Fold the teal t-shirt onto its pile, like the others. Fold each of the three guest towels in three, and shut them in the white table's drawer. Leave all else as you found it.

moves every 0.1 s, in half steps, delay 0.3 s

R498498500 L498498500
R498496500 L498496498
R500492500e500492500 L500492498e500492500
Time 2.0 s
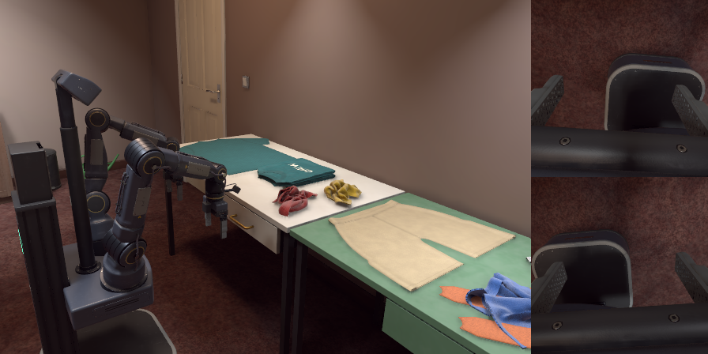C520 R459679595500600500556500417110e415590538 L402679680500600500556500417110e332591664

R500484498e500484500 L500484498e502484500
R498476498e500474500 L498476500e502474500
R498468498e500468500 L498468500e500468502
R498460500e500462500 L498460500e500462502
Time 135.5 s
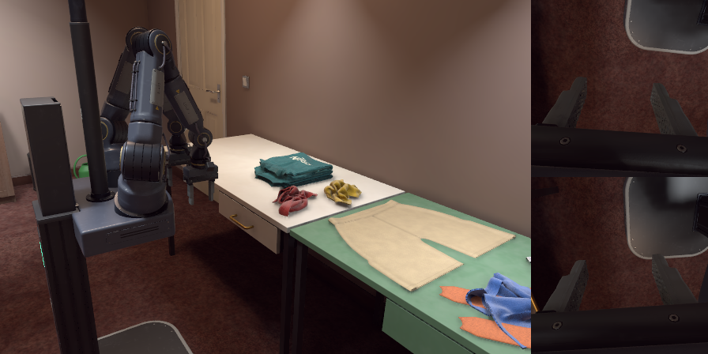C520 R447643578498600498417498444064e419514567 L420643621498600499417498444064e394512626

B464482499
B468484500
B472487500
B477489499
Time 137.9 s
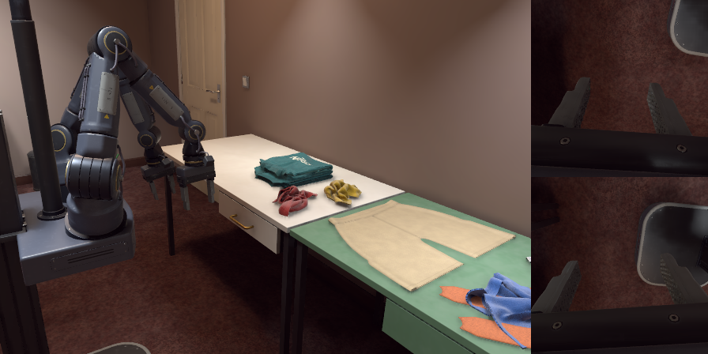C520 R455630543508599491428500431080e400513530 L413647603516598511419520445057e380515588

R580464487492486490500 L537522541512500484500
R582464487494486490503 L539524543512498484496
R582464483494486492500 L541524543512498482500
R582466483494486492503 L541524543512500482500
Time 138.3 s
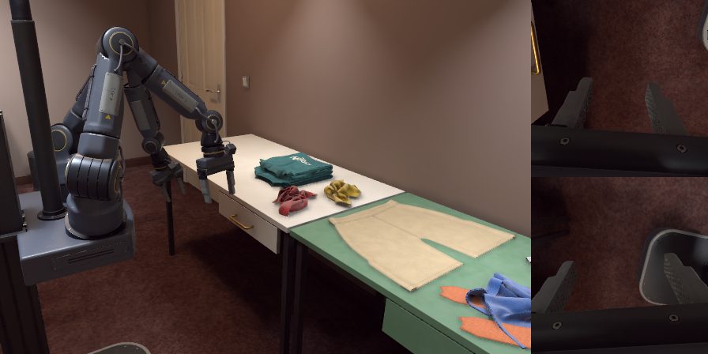C520 R475621540517598486436500423088e407514530 L422653613528594519422534448053e392522586

R582468483496486492500 L539528543514502482500
R582466483496488492503 L541532545516500480500
R582466483496488492500 L541534545516500478500
R580468483498488492500 L541536543514500480497
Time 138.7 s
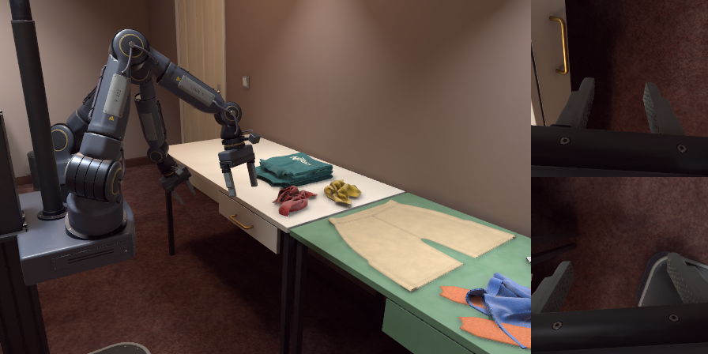C520 R491614537522596485444500417094e413515529 L430658622539588526427547450049e401530585

R582468481498488490500 L543542545514500480500
R578472479498488492505 L541542543514500480500
R576472479496488492500 L539544543514500480500
R576472479496488492500 L539548543514500480500
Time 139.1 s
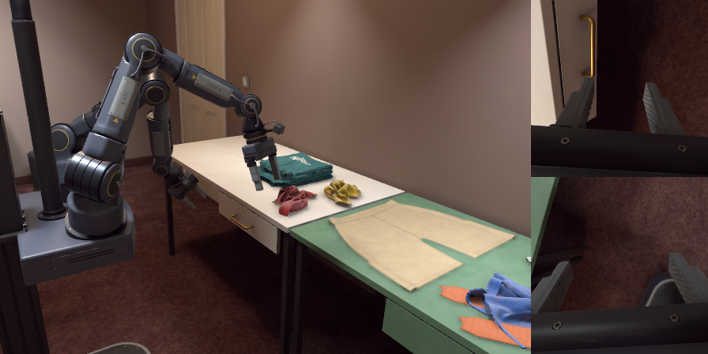C520 R509607533529594485452501412097e422517527 L440666632552578535435563456049e413546583

R572474481498490492500 L539548541514500482500
R572474481498490492504 L537548541512500482500
R568476479498490492500 L537548539512500482500
R564478481498490494500 L535548537512500484500
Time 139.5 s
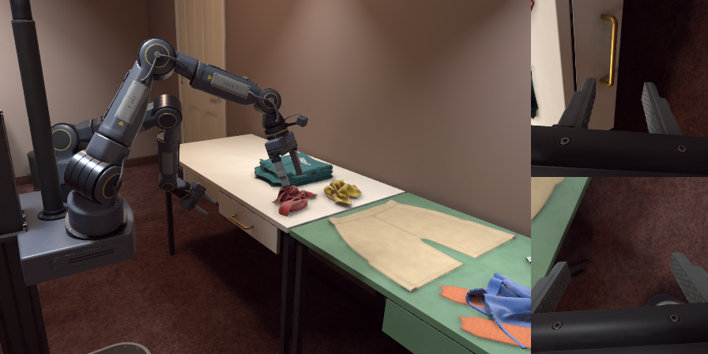C520 R527602528536592485460500408102e431520525 L450677642563565542446576463046e422565584

R562478481498490494500 L533546535512500484500
R560480481498490494504 L533544533510498486497
R554482483498492494500 L531542531510498486500
R546484483498494494500 L524536528508500488500
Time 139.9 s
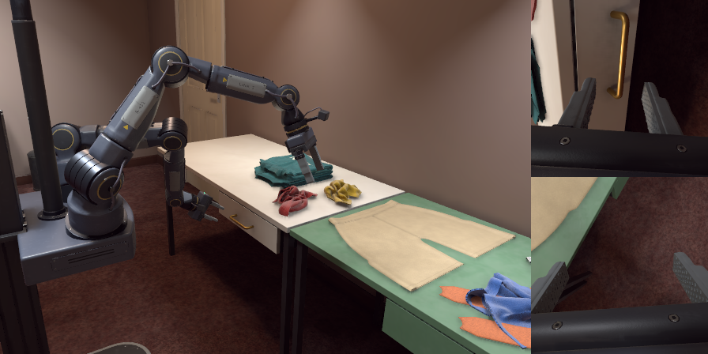C520 R544596523541590486468500405106e443525522 L459689651571551548458586472046e425589589

R526490490498496496500 L512522516504500494500
L502506506502500498500
L498498500
hold
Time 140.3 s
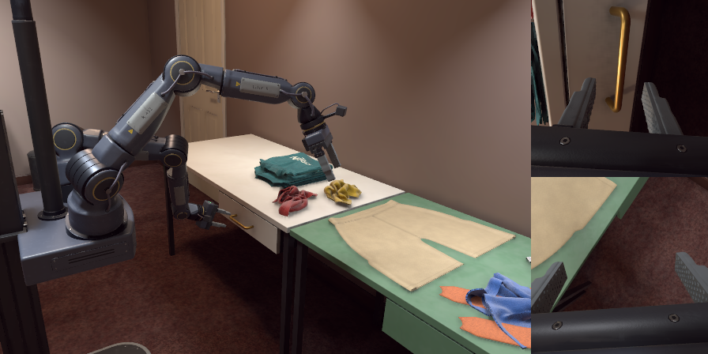C520 R553594520545589487472500404110e449529520 L465697657575543551465590476044e424600592

hold
R498498500
hold
hold
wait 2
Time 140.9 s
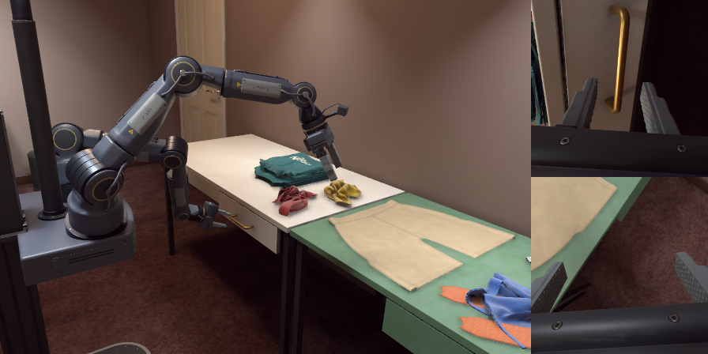C520 R554593520545588487473500404110e450530519 L465697657575542551465591476043e424602592

R496496500
R496496502 L498498502
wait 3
R482498512500490502500 L504502504500500500497
R466498525500482504500 L510506508
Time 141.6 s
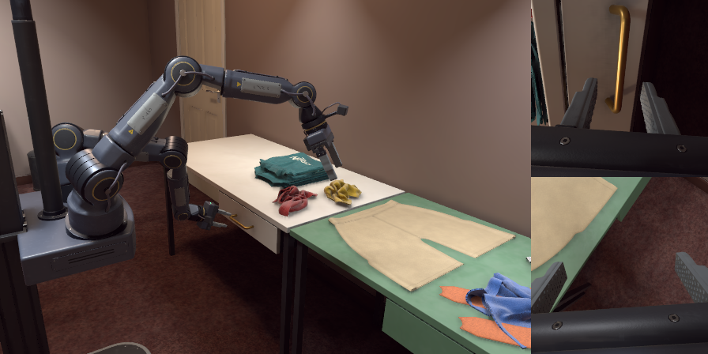C520 R554593520545588487473500404110e450530520 L465697657575542551465591476043e424602592

R459496533500478504500 L514508510
R455498535502476506500 L514508512
R453500537502472506500 L514508512500500500492
R451500539500472506500e478482494 L514508512500500500491
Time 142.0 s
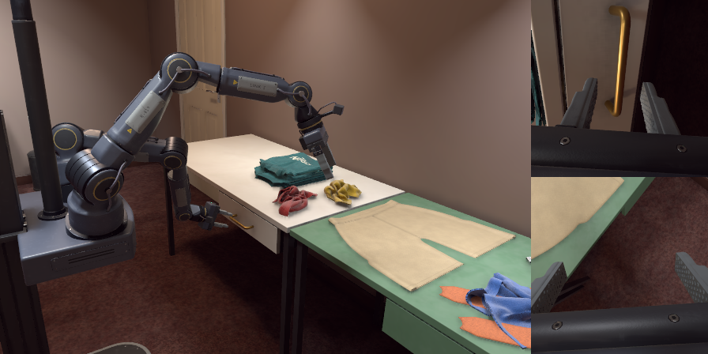C520 R549593525544589492483499401110e446526518 L467698658575542551465591476043e423603593

R449498541500472508500e478484496 L514508512
R449498543500470508500 L514508512
R449498543500468508500 L514506510
R449498543498468506500 L512506508
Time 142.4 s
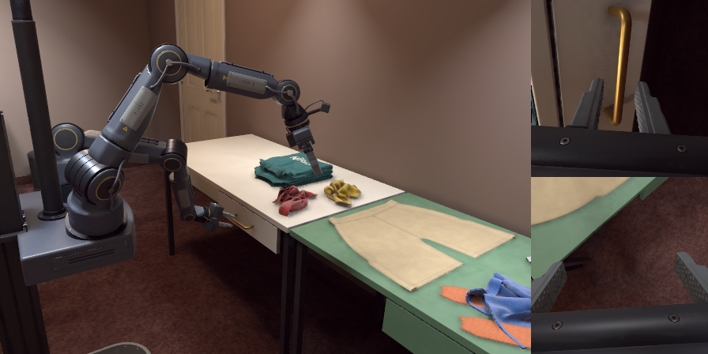C520 R538593533540592502504500400110e440521516 L471700661575542551465591476031e422606595

R449500541498470506500 L510506508e494508518
R449500541498470506500 L510506510e492504526
R449498541496468506500 L512504510e492504526
R449498543496468506500 L510504508e492504524
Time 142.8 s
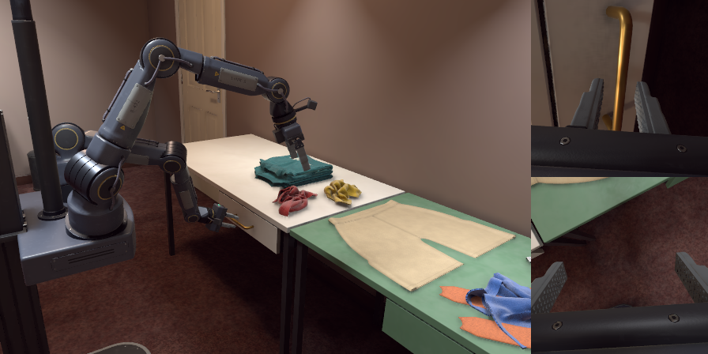C520 R528594543534593510528500404110e435517513 L474702663575542551465591476031e421608598

R451498541498470506500 L508504506e494508514
R455500537498472506500 L508504506
R459498535498472506500 L506504504
R463498533498474504500 L504502504
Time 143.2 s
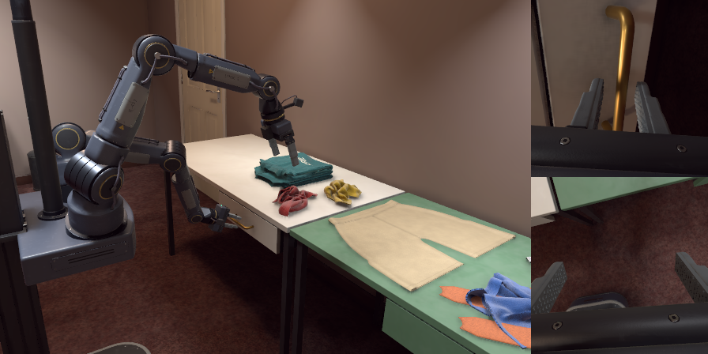C520 R517594552527595515550499413110e433516511 L476703665575542551465591476031e420608602

R465498529498478504500 L504500504
R468500525498480504500 L504500502
R482500514498488502500
hold
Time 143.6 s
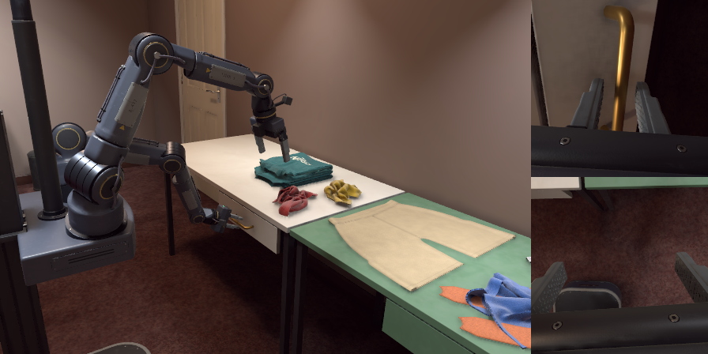C520 R509594560520596518566500425110e432515511 L478704666575542551465591476031e420610603

hold
hold
hold
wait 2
R498498498
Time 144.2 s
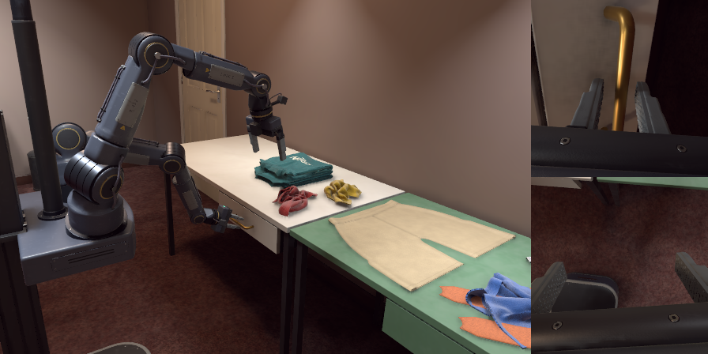C520 R507594561519597518570500428110e432515511 L478705666575542551465591476031e419610603

hold
hold
L498498500500500500469
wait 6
L500496500
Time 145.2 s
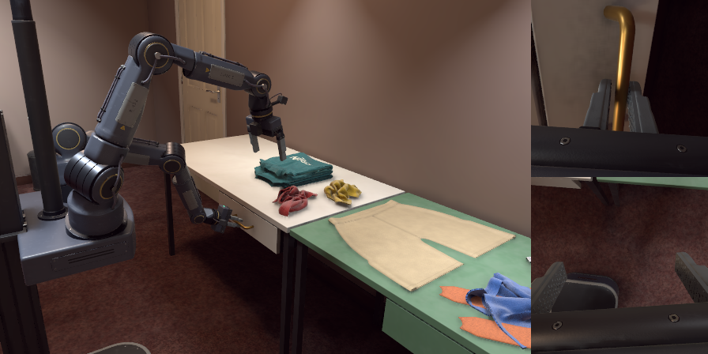C520 R507594561519597518570500428110e432515511 L478705666575543551465590476012e419610603

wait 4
L498496498
L494496496
L488496492
L482496486
L474496482
L468498479
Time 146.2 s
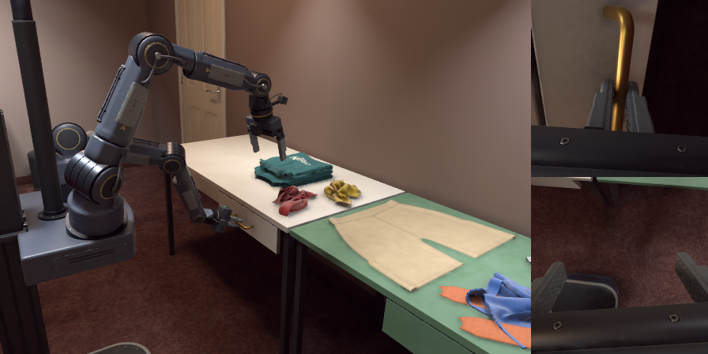C520 R507594562519597518570500428110e432515511 L478705666575543551465590476012e420610603

L464500475
L462502475
L462502475
L460502473
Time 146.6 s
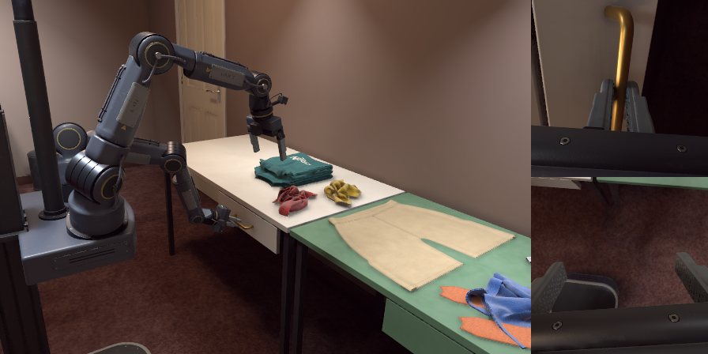C520 R507594562519597518570500428110e431515511 L476704665575542551466591476012e420609602

L458502473
L458504473
L457504471
L455504471
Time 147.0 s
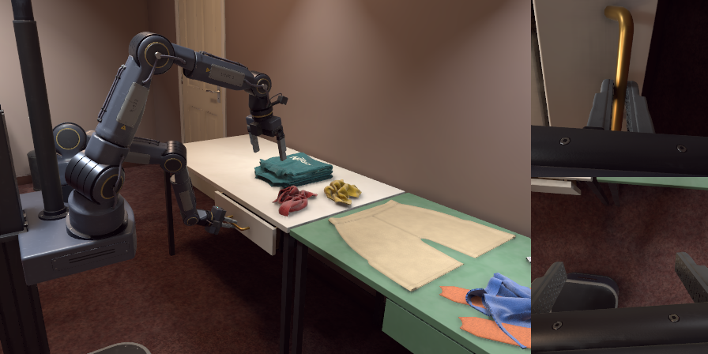C520 R507594562519597518570500428110e431515511 L471704661575541551466591476012e421608600

L453504469
L451504469
L451506469
L453506469
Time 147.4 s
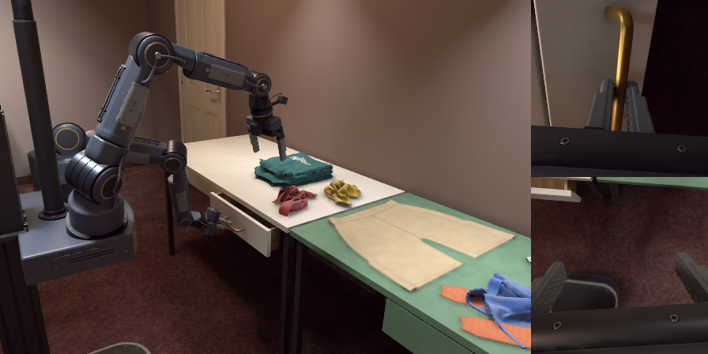C520 R507594562519597518570500428110e432515511 L465704657576541551467591476012e422607597

L451506469
L451506469
L449506469
L449506469
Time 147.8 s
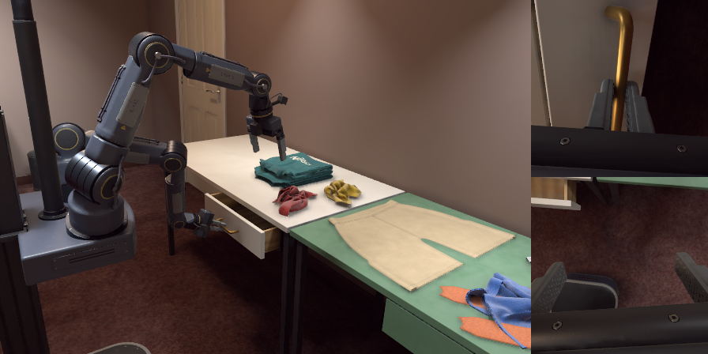C520 R507594562519597518570500428110e432515511 L459704653576541551467591476012e422607595

L451506469
L451506469
L451506469
L451506469
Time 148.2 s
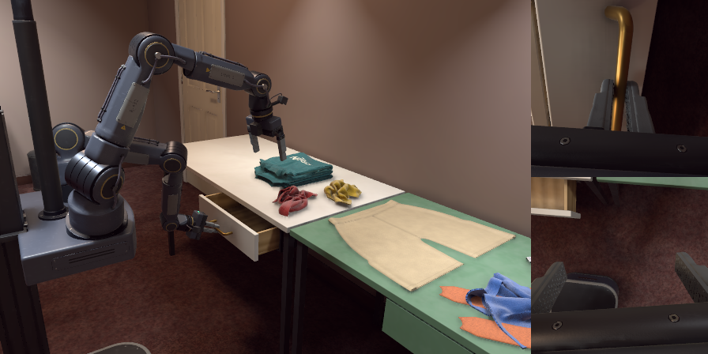C520 R507594561519597518570500428110e432515511 L453704648576541551467591477012e423607593

L451506469
L451508471
L454508473
L456508473
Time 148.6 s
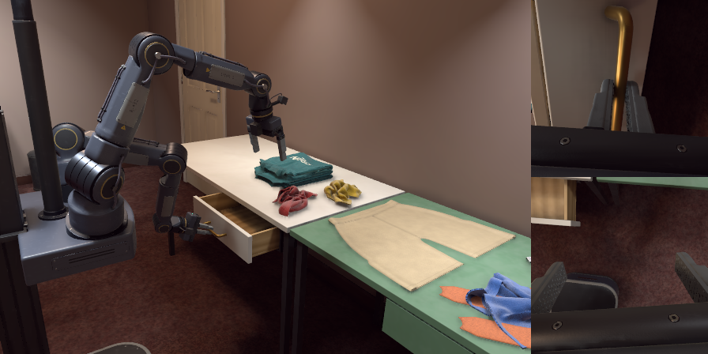C520 R507594561519597518570500428110e432515511 L448704645576541551467591477012e423608592

L456508473
L456508473
L456508475
L458508477
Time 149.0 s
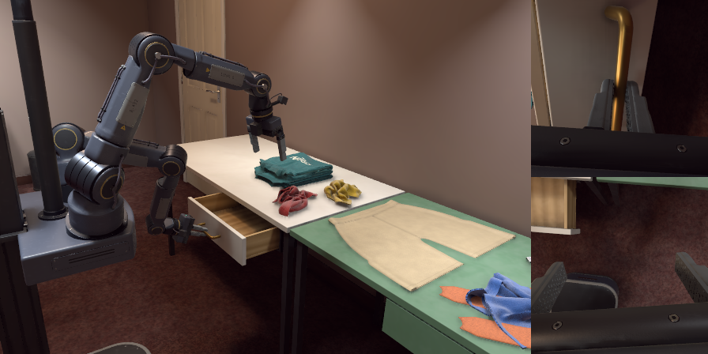C520 R507594561519597518570500428110e432515511 L442704641576540551467592477012e423609590

L460508477
L462508479
L464508481
L466508481
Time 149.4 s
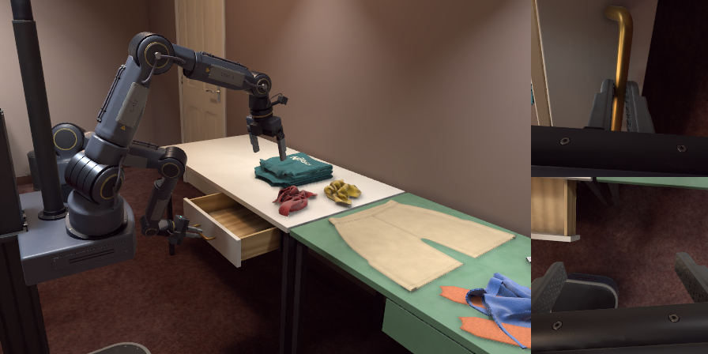C520 R507594561519597518570500428110e432515511 L437704637576540551467592477012e422611589

L468508483
hold
hold
hold
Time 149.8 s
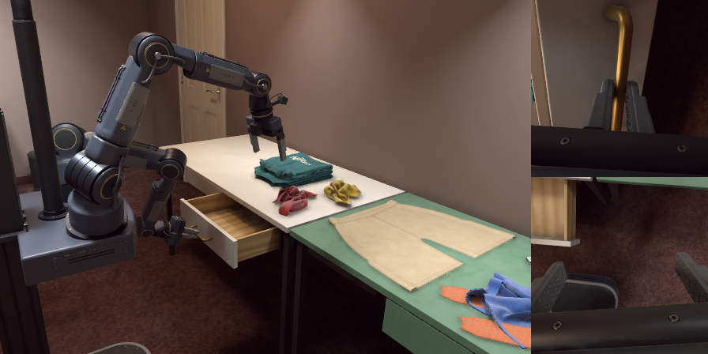C520 R507594561519597518570500428110e432515511 L434704635576540551467592477012e422612588

L476508488
L472508487
L468508483e496508508
L466508483e496506514
L468508483e496506510
